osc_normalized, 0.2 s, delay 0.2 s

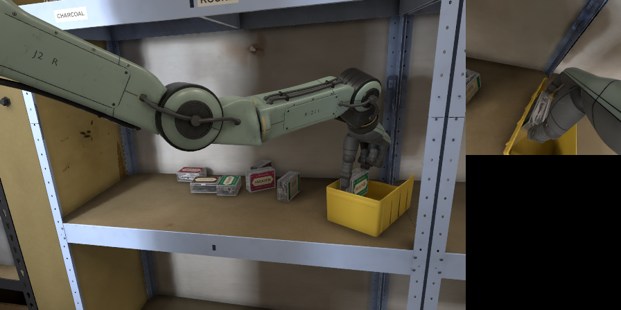R 620 -579 97, 7 11 -99, 85 -53 0, 56, tips 20 4 149, 20 105 150, 8 54 76, -14 52 67. Camera -187 -482 397, 92 25 -29, 24 -97 -6

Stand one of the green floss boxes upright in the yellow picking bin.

[0.000, 0.000, -0.067, 0.000, 0.000, 0.000, 0.28, 0.000, 0.000, 0.000, 0.000, 0.000, 0.000, 0.000, 0.000, 0.000, 0.000, 0.000, 0.000]
